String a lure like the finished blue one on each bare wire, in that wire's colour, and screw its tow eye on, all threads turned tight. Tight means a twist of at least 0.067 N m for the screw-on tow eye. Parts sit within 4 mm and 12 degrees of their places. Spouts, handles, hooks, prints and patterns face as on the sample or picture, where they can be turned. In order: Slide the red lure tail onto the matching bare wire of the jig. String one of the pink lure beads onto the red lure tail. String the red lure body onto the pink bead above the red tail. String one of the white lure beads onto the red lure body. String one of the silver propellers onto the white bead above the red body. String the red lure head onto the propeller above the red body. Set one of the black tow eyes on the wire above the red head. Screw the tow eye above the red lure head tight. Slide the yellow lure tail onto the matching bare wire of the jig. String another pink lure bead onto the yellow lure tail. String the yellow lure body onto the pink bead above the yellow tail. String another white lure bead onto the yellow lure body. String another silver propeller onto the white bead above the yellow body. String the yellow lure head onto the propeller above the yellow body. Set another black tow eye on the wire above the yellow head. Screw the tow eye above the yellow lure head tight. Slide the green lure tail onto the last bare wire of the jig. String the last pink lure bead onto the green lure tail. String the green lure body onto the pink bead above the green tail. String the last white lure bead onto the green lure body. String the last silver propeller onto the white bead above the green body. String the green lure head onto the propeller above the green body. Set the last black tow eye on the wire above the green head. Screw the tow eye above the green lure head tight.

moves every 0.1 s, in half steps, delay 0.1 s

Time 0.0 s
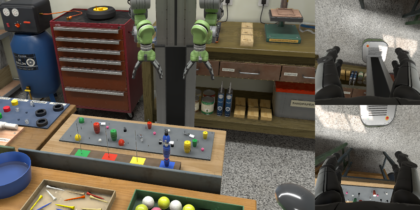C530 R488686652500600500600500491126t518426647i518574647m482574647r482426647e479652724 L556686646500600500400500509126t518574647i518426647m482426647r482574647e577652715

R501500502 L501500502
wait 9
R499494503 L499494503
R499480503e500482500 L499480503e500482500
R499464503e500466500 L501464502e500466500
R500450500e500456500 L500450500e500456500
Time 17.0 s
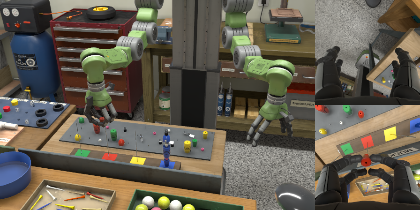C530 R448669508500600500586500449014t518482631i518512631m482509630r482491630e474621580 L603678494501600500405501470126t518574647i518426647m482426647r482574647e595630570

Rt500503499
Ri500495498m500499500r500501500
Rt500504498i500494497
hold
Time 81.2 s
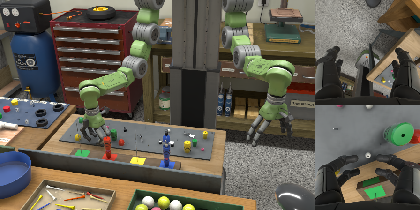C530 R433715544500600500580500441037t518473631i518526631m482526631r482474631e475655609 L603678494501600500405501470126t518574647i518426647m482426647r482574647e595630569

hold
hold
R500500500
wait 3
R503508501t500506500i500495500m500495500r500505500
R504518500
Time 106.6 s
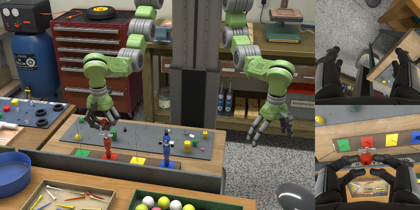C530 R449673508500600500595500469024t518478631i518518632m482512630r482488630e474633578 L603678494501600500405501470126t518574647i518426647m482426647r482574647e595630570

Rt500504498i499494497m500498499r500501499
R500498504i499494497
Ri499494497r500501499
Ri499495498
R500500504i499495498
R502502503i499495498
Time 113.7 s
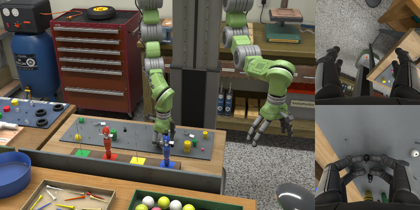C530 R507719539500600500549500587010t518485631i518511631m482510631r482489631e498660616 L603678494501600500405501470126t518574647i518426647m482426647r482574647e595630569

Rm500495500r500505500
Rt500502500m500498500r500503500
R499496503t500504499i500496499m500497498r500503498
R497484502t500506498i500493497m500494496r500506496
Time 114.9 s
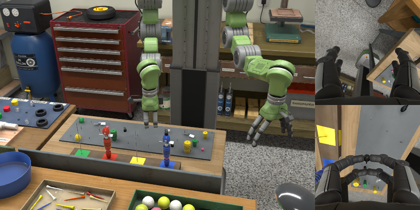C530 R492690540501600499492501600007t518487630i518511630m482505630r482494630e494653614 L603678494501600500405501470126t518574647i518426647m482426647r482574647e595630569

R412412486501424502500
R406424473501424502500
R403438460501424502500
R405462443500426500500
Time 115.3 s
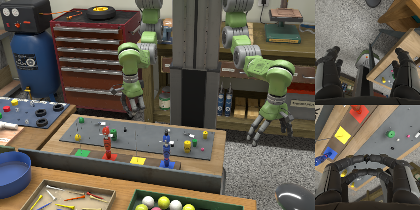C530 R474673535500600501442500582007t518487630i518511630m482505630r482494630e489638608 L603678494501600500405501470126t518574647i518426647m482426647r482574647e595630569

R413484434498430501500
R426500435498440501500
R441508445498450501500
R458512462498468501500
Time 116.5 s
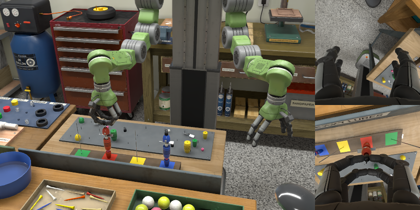C530 R452674517500600500407500536007t518487630i518511630m482505630r482494630e477627588 L603678494501600500405501470126t518574647i518426647m482426647r482574647e595630570

Re500458500
Re500458500
Re500458500
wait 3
R501500502500498500500t500507496i500488492m500490493r500511493
R500504500500496500500t500508496i500487492m500489493
R500512500i500486492m500488493r500512493
R500516500499504498500
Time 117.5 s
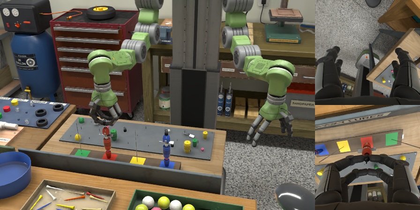C530 R452674516500600500406500535007t518488630i518510630m482505630r482494630e477627588 L603678494501600500405501470126t518574647i518426647m482426647r482574647e595630570

R503512501500524500500
R506504499500548500500
R509498495500580500500
R509498492500604500500
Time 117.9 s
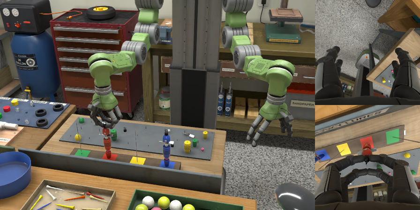C530 R452677516500600500413500550006t518488630i518510630m482505630r482494630e477629588 L603678494501600500405501470126t518574647i518426647m482426647r482574647e595630570

R510500489500616500500
R506498487500618500500
R502498487500620500500
R499500487500620500500
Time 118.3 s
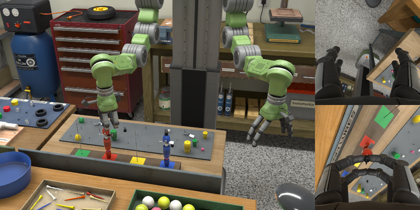C530 R454677514500600500474500596006t518488630i518510630m482505630r482494630e477632585 L603678494501600500405501470126t518574647i518426647m482426647r482574647e595630570

R494500487500618500500
R491498489500620500500
R488498491500620500500
R487500494500618500500
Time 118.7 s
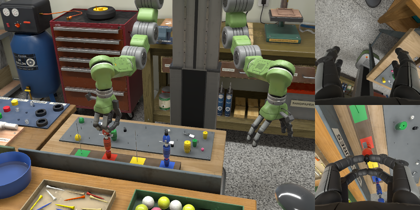C530 R454677510500600500555500583006t518488630i518510630m482505630r482494630e477633582 L603678494501600500405501470126t518574647i518426647m482426647r482574647e595630570

R485500498500618500500
R484498500500620500500
R481500504500620500500
R484500508500618500500
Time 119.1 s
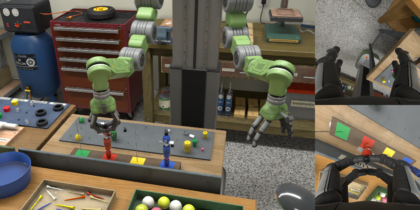C530 R451677508500600500599500513006t518488631i518510630m482505630r482494630e475633580 L603678494501600500405501470126t518574647i518426647m482426647r482574647e595630570

R484498512500618500500
R485500514500620500500
R488500514498620501500
R490498518498618501500
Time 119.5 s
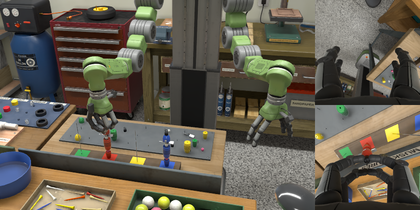C530 R448677509500600501575500434005t518488630i518510630m482505630r482494630e473634580 L603678494501600500405501470126t518574647i518426647m482426647r482574647e595630570

R493498519499620498500
R495500519499620498500
R499498522500618500500
R504498521500618500500
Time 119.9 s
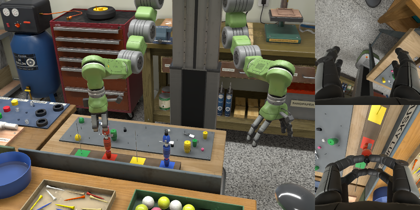C530 R447677512500600500500500400005t518489630i518510630m482505630r482494630e473637582 L603678494501600500405501470126t518574647i518426647m482426647r482574647e595630570

R507498519500618500500
R509498518500610500500
R506498513500572500500
hold
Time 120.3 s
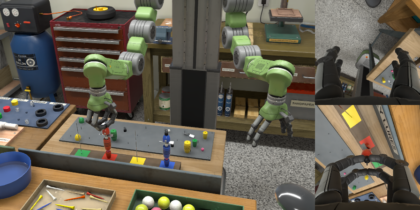C530 R448677515500600500426500432005t518489630i518510630m482505630r482494630e474640584 L603678494501600500405501470126t518574647i518426647m482426647r482574647e595630570

hold
R499498505500500500500
hold
hold
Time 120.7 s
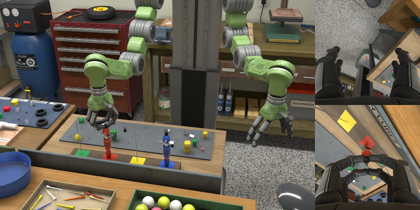C530 R448677515500600500418500443005t518489630i518510630m482505630r482494630e474640584 L603678494501600500405501470126t518574647i518426647m482426647r482574647e595630570

R499500505t500505497i500490494m500491494r500509494
Rt500502499i500496498m500497498r500503498
Rt500499500i500500501m500501500r500499500
R499500505499494498500t500499500i500501500
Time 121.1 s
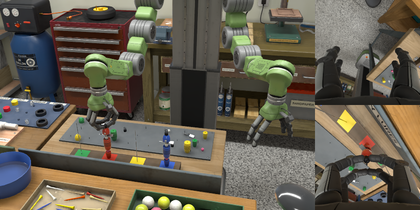C530 R448677515499600500418500443007t518488631i518510630m482505630r482494630e474640584 L603678494501600500405501470126t518574647i518426647m482426647r482574647e595630570

R496500505500474500500t500498500i500502500m500502500r500498500
R491498505500450500500t500498500m500502500r500498500
R490498499500418500500t500495500i500505500m500507500r500493500
R490498492500396500500i500505500m500509500r500492500
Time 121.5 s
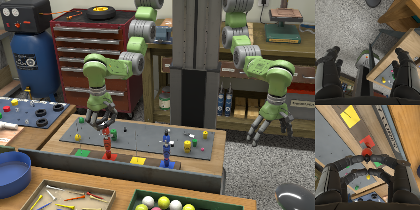C530 R447677516500600500434500425012t518485631i518513631m482508631r482491630e473640584 L603678494501600500405501470126t518574647i518426647m482426647r482574647e595630570

R493496485500384500500t500499500i500505500
R497496483500382500500i500501500
R501496483500380500500
R507498484500380500500
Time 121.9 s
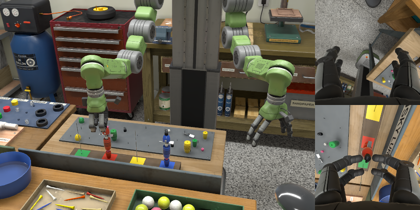C530 R446677512500600500510500400018t518483631i518517631m482516631r482484630e472637582 L603678494501600500405501470126t518574647i518426647m482426647r482574647e595630570

R511496487500380500500
R513498490500382500500
R515498491499382498500
R517498494499382498500
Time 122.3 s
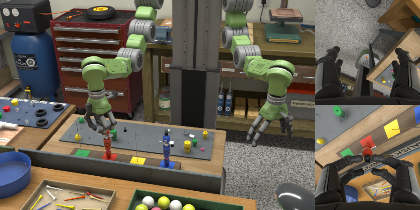C530 R448677509500600500582500442017t518483631i518517631m482516631r482484630e473633580 L603678494501600500405501470126t518574647i518426647m482426647r482574647e595630570

R518498499498382501500
R518498503498382501500
R519498507500382500500
R518496510500380500500
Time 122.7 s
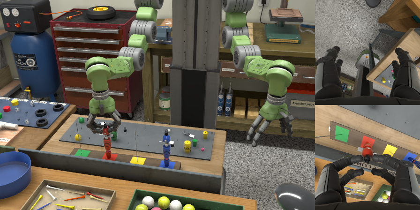C530 R451677508500600500597500523017t518483631i518517631m482516631r482484630e475632580 L603678494501600500405501470126t518574647i518426647m482426647r482574647e595630570

R516498514500380500500
R515498517500382500500
R510498520500382500500
R506498522500382500500
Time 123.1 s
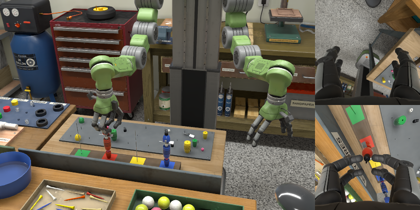C530 R455677510500600500547500588017t518483631i518517631m482516631r482484630e477632582 L603678494501600500405501470126t518574647i518426647m482426647r482574647e595630570

R502498522500382500500
R498498520500380500500
R494498520500382500500
R491498520500382500500
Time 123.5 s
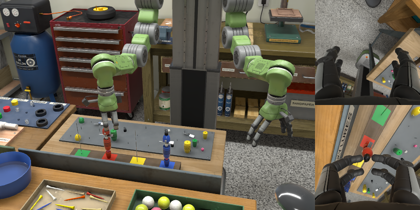C530 R455677514500600500465500594017t518483631i518517631m482516631r482484630e478631586 L603678494501600500405501470126t518574647i518426647m482426647r482574647e595630570

R487500517500382500500
R487500513500388500500
R489498509500428500500
R496498505500472500500
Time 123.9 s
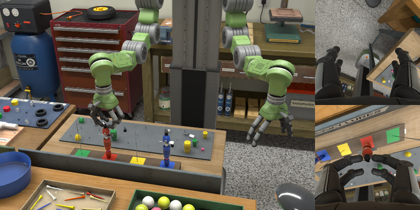C530 R452677517500600500409500540017t518483631i518517631m482516631r482484630e477629589 L603678494501600500405501470126t518574647i518426647m482426647r482574647e595630570

hold
hold
Rt500506500i500495500m500495500r500505500
R500500504
Ri500495500m500495500r500505500
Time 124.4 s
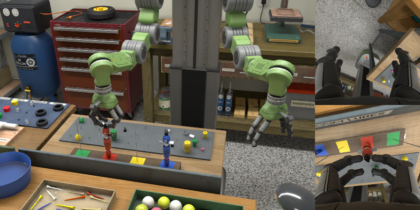C530 R452677517500600500407500536016t518484631i518516631m482516631r482484630e477628589 L603678494501600500405501470126t518574647i518426647m482426647r482574647e595630570

R499498503t500499500i500495500m500495500r500505500
Ri500500499m500495500r500505500
R499498503i500500499m500495500r500505500
Rm500495500r500505500
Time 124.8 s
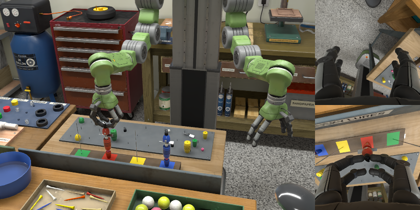C530 R452677517500600500407500536010t518486631i518512631m482509631r482491631e477628589 L603678494501600500405501470126t518574647i518426647m482426647r482574647e595630570

R501498502500504500500t500504498i500494498m500496498r500503498
R503498501500522500500t500509495i500486493m500489492r500511492
R506498499500548500500t500513492i500480488m500483487r500517487
R510496494500580500500
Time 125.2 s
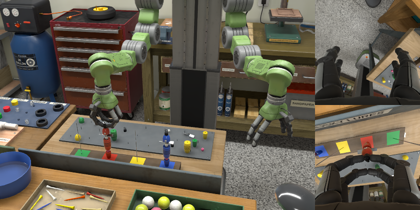C530 R452677517500600500409500541007t518488630i518511630m482506630r482494630e477628589 L603678494501600500405501470126t518574647i518426647m482426647r482574647e595630570

R513496490500604500500t501514491i500480486m500482487r500518487
R512496488500616500500t501515491i500478486m500481487r500519487
R508496486498618501500
R504496484498618501500
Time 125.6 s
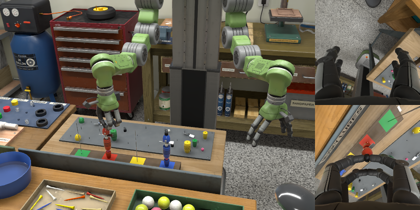C530 R455677515500600501455500589006t519488630i518510630m482505629r482495629e478630587 L603678494501600500405501470126t518574647i518426647m482426647r482574647e595630570

R500496484500616500500i500479485m500481486
R493496485500618500500
R490496487498618501500
R487496489498618501500
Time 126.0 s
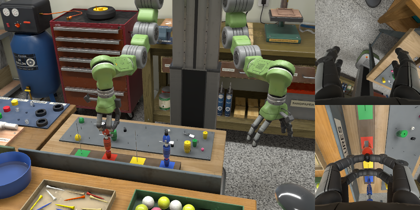C530 R455677511500600501536499593005t519489631i518510630m482505629r482495629e477632583 L603678494501600500405501470126t518574647i518426647m482426647r482574647e595630570

R483496492500618500500
R482496497500618500500
R481496500500618500500
R481496504500618500500
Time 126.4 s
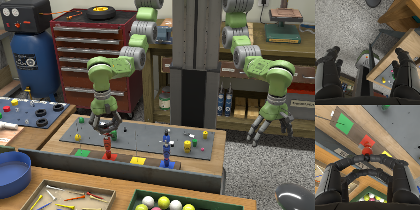C530 R452677508500600500594500535005t519489631i518510631m482505629r482495629e475632580 L603678493501600500405501470126t518574647i518426647m482426647r482574647e595630570

R481496507500618500500
R482496513500618500500
R484496517500618500500
R486496520500618500500
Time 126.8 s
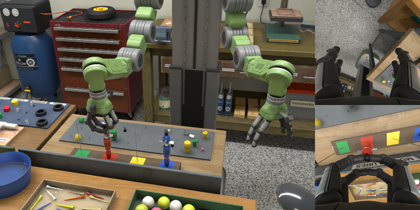C530 R448677508500600500588500453005t519489631i518510631m482505629r482495629e473633579 L603678494501600500405501470126t518574647i518426647m482426647r482574647e595630570

R490496522500618500500
R493496523500618500500
R498496524500618500500
R503496524500616500500
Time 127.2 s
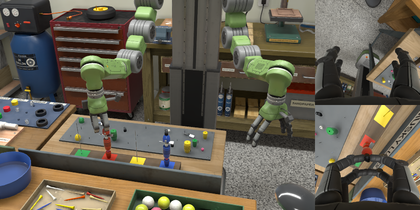C530 R446677511500600500524500403005t519489631i518510631m482505629r482495629e472636581 L603678494501600500405501470126t518574647i518426647m482426647r482574647e595630570

R507496524500618500500
R511496522500618500500
R513496518500610500500
R510496513499570498500i501478484
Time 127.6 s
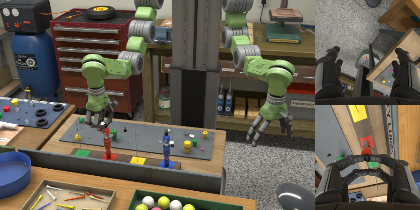C530 R446677515499600500443500418005t519489631i518510631m482505629r482495629e473639584 L603678494501600500405501470126t518574647i518426647m482426647r482574647e595630570

R504496507499528498500
R502496503
hold
hold
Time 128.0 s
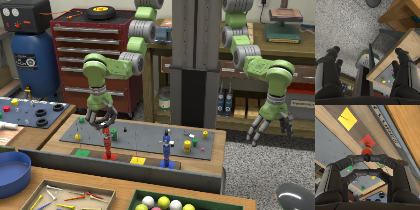C530 R447677516500600500420500440005t519489631i518510631m482505629r482495629e474640585 L603678494501600500405501470126t518574647i518426647m482426647r482574647e595630570

Ri501478484
Rt500507496i501488493m500490494r500510494
Rt500501500i500499500m500499500r500501500
R502498503t500499500i500501500m500501500r500499500
R502498503t500499500m500501500r500499500
R499498503500486500500t500498499i500501499m500502499r500498499
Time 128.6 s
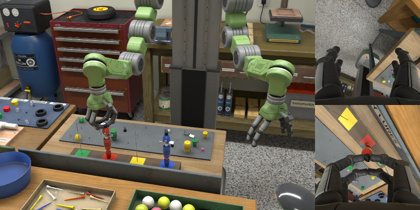C530 R447677516500600500420500439008t519488631i518512632m482507630r482494630e474640584 L603678494501600500405501470126t518574647i518426647m482426647r482574647e595630570

R497496499500464500500t500497499i500501499m500502499r500498499
R494498494500436500500t500494499i500505499m500508500r500492500
R492498491500408500500t500497500m500508501r500492501
R493496488500390500500t500499500
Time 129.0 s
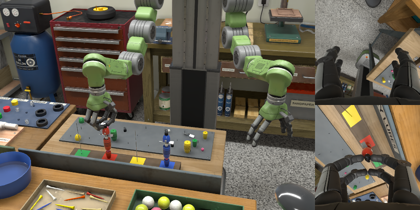C530 R447677515500600500437500422014t519484630i518514631m482509629r482491629e473639584 L603678494501600500405501470126t518574647i518426647m482426647r482574647e595630570

R496496486500384500500i500501500
R500498484498382501500i500499500
R502498485498382501500
R508498486500382500500
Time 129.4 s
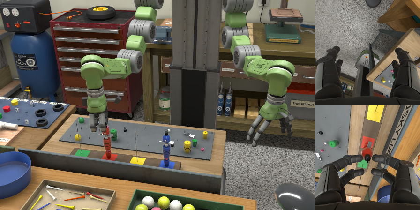C530 R446677512500600500513500401018t519483630i518517630m482516630r482485630e472636581 L603678494501600500405501470126t518574647i518426647m482426647r482574647e595630570

R512496488500384500500
R515498491500382500500
R515498493498382501500
R517498497500384500500
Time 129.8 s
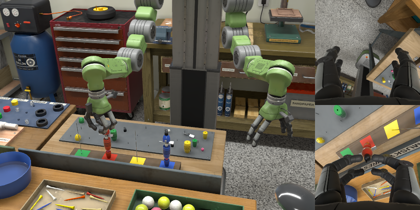C530 R448677509500600500583500444017t519483630i518516630m482516630r482484630e473633579 L603678494501600500405501470126t518574647i518426647m482426647r482574647e595630570

R520498502500384500500
R519498505500382500500
R517498508500382500500
R516498511500384500500e510504508
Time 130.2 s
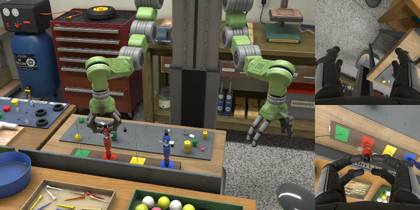C530 R452677508500600500597500524017t519483630i518516630m482516630r482484630e475632580 L603678494501600500405501470126t518574647i518426647m482426647r482574647e595630570

R515498517500384500500e507508508
R511498519500382500500
R508500521500382500500
R504500521500382500500
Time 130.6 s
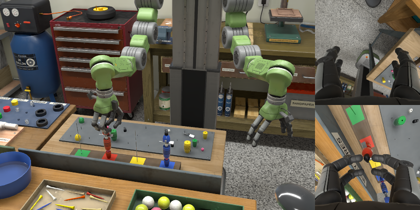C530 R455676510500600500547500588017t519483630i518516630m482516630r482484630e477633582 L603678494501600500405501470126t518574647i518426647m482426647r482574647e595630570

R501498521500382500500
R496498521502382499500
R494498520502384499500
R490498518500382500500
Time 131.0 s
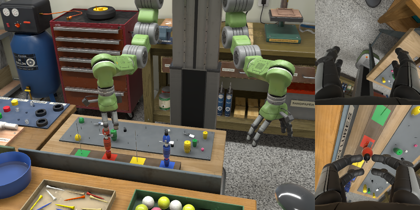C530 R455677514500600500466500594017t519483630i518516630m482516630r482484630e478632586 L603678494501600500405501470126t518574647i518426647m482426647r482574647e595630570

R486500516500382500500
R488498512500408500500
R492498507500452500500
hold
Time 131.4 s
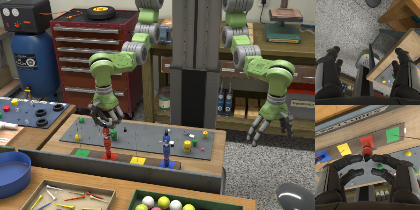C530 R453677517500600500410500543017t519483630i518516630m482516630r482484630e477630589 L603678494501600500405501470126t518574647i518426647m482426647r482574647e595630570

hold
hold
Rt500505500i500495500m500495500r500504500
R499500503
Rt500505500i500495500m500495500r500505500
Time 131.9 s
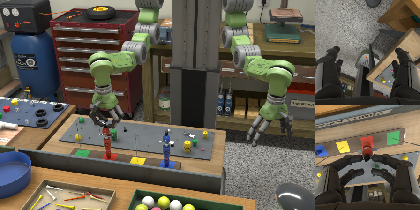C530 R452677517500600500407500537016t519484630i518516630m482515631r482485630e477629589 L603678494501600500405501470126t518574647i518426647m482426647r482574647e595630570

R499498503t500499500i500495500m500495500r500505500
Ri500501500m500495500r500505500
Rm500495500r500505500
Ri500501499m500495500r500505500
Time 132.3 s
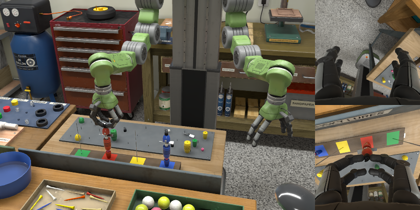C530 R452677517500600500407500537010t519486631i518512631m482509631r482491630e477629589 L603678494501600500405501470126t518574647i518426647m482426647r482574647e595630570

R501498502500504500500t500503499i500494498m500496498r500503498
R505498501500524500500t500509495i500485492m500489492r500511492
R509498499500548500500t500514491i500479487m500482485r500518486
R510498494500580500500t500515491i500478486m500480485r500519486
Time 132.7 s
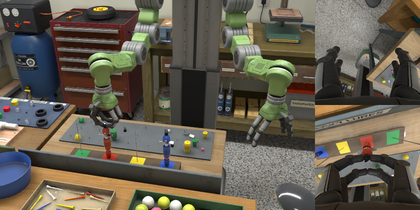C530 R452677517500600501410500543008t519487630i518511630m482506630r482494630e477630588 L603678494501600500405501470126t518574647i518426647m482426647r482574647e595630570

R513496490498604501500
R510496485498616501500
R507498484500618500500t499515490
R501498483500616500500i500478485
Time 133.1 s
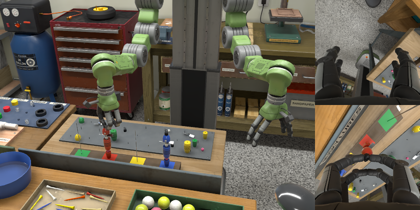C530 R455677515500600500457500590007t519488630i518511630m482505629r482494629e478632586 L603678494501600500405501470126t518574647i518426647m482426647r482574647e595630570

R497498483498618501500
R493498485498618501500
R489498486498618501500
R487498489500618500500
